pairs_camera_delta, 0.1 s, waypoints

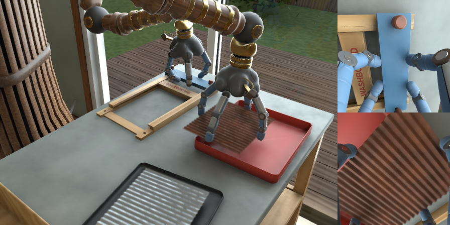R 182 29 1010, -8 88 47, -79 -34 51, 177, tips 0 -99 179, 117 0 176, 1 97 180, -123 0 173. L 78 -140 1321, 11 76 64, -4 -64 76, 64, tips 0 44 178, 42 -2 177, 3 -40 177, -45 5 177. Base. Camera 638, 0 -84 -54

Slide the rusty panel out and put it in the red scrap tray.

R: position x=+77 y=+9 z=+1 rotation rx=+0.0 ry=+0.1 rz=-1.1 grip=-14 thumb thumb_x=+0 thumb_y=+30 thumb_z=+2 index index_x=-1 index_y=+0 index_z=+1 middle middle_x=-3 middle_y=-44 middle_z=+0 ring ring_x=+8 ring_y=+0 ring_z=+4 | L: position x=-1 y=+5 z=+5 rotation rx=-1.5 ry=-0.7 rz=+0.0 grip=-14 thumb thumb_x=+0 thumb_y=-8 thumb_z=-2 index index_x=-9 index_y=+9 index_z=-3 middle middle_x=-8 middle_y=+9 middle_z=-4 ring ring_x=+10 ring_y=-6 ring_z=-3 | base forward=+0 left=+0 turn_left=+0.0
